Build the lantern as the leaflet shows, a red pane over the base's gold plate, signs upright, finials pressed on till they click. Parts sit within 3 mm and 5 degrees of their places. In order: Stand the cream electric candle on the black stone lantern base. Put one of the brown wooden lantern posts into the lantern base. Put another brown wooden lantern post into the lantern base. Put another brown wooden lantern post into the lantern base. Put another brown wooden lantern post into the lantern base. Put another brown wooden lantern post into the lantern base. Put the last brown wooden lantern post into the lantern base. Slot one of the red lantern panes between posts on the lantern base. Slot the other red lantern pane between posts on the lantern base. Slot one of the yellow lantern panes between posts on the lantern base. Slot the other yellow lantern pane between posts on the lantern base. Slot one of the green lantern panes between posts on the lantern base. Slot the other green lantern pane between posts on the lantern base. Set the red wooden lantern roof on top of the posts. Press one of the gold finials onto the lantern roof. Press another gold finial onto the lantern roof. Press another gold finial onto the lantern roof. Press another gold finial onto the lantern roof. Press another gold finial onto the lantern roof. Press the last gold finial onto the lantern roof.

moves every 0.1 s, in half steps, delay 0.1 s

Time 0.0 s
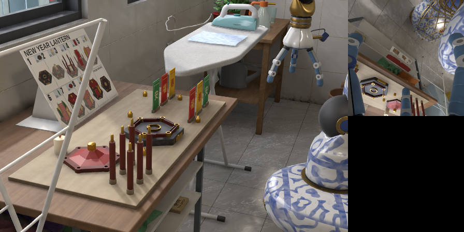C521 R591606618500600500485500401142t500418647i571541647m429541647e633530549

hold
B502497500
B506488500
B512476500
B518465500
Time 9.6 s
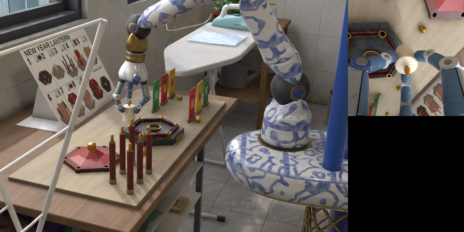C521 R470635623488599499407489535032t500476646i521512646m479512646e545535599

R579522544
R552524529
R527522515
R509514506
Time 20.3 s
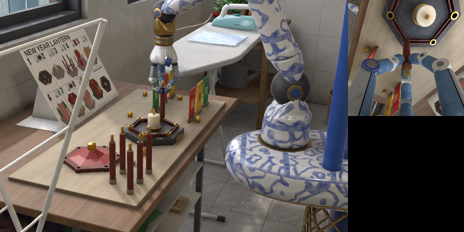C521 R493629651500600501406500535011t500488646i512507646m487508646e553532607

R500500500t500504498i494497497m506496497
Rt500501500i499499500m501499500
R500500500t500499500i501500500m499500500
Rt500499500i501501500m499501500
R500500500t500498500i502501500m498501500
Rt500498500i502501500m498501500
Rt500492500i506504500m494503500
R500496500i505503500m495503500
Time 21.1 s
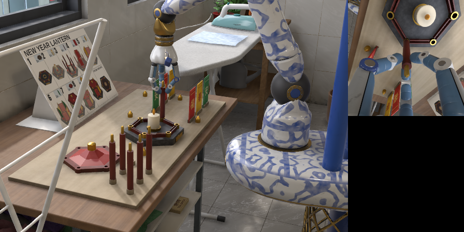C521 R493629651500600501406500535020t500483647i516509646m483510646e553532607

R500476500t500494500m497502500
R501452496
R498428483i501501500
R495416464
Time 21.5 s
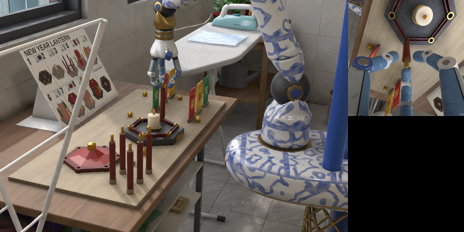C521 R493620650500600501406499535029t500477647i520511646m480511646e557530606

R494432436
R493456411
R491484396
R490504392
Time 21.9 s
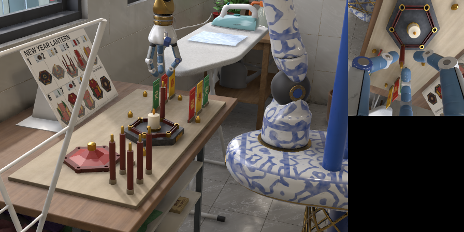C521 R491610633499600501406499535030t500477647i520512646m480511646e566527604

R490514392
R488516389
R490514390
R490514390
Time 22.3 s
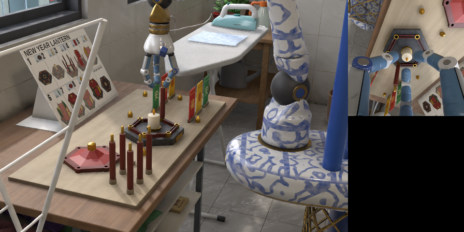C521 R489613610500600501406499535030t500477647i520512646m480511646e567527600

R490516392
R488518391
R488518391
R489520394
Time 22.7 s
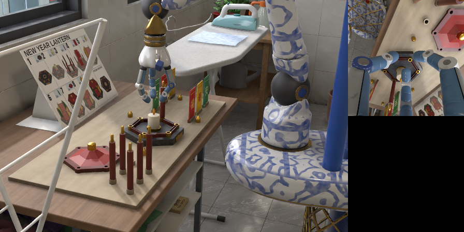C521 R486617587500600501406499535030t500477647i520512646m480511646e564528595

R490522398e478512459
R491524411
R494522436
R496518468
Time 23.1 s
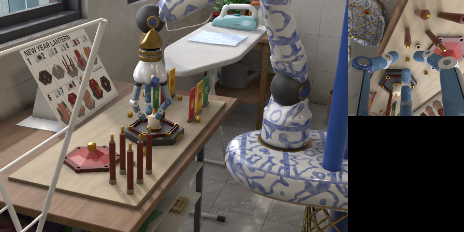C521 R485621569500600501406499535030t500477647i520512646m480511646e560530588

R499510489
hold
R500498500
hold
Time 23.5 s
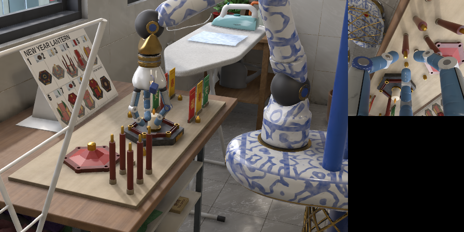C521 R485623567500600500406499535030t500477647i520512646m480511646e559531587

R500502500
R501514502
R501528502t500503500i498499500m502499500
R500540500t500505500i496498500m503498500
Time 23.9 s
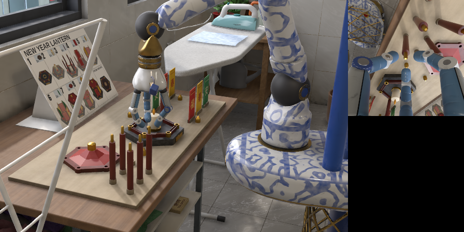C521 R485626567499600500406499535029t500478647i520511646m481511646e558532586

R500546500t500505500i496498500m503498500
R500538500t500505500i496498500m504498500
R502526501t500505500i496498500m504498500
R502514501t500505500i496498500m504498500
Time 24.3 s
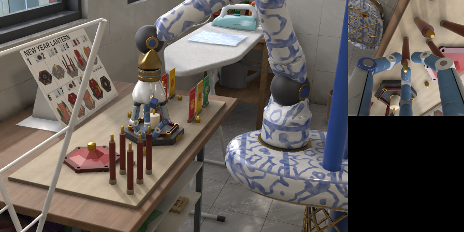C521 R485634567500600500406500535018t500485647i515509647m485509646e555533585

Rt500505500i496497500m504498500
Rt500505500i496497500m504498500
Rt500502498i497498498m503498498
Rt500505496i492496495m507495495
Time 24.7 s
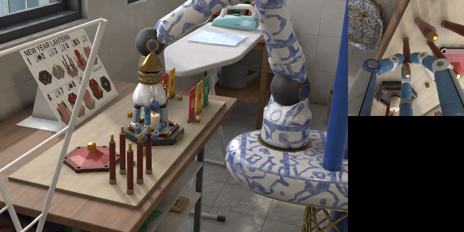C521 R485634567499600500406499535013t500487647i513508647m487508647e555533584

Rt500508495i489493493m511493493
Ri490494494
Rm510495495
R500496500
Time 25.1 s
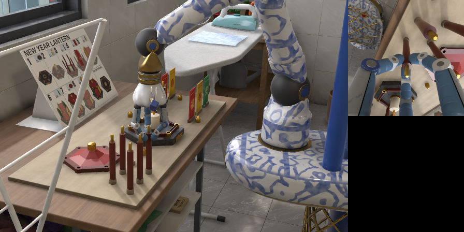C521 R485634567499600500406499535011t500488646i512507646m487507646e555533584

R500478500
R499458504
R490444522
R480440544
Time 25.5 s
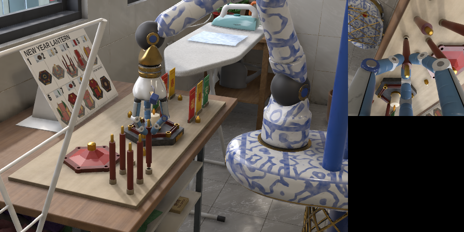C521 R484627568499600500406499535011t500488646i512507646m487507646e558532587

R475444570
R477454587
R479466602
R482478607
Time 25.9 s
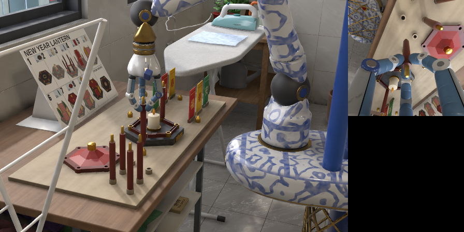C521 R480618583499600500406499535011t500488646i512507646m487507646e558531591

R488488608
R489496609
R493502610
R493506610
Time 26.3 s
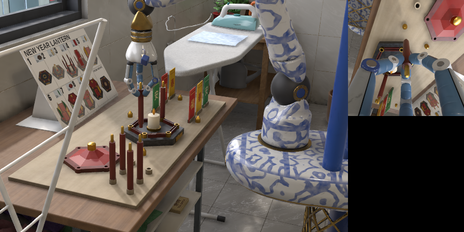C521 R477616608500600500406500535011t500488646i512507646m487507646e555531597

R495508611
R496512609
R496514609
R496514609
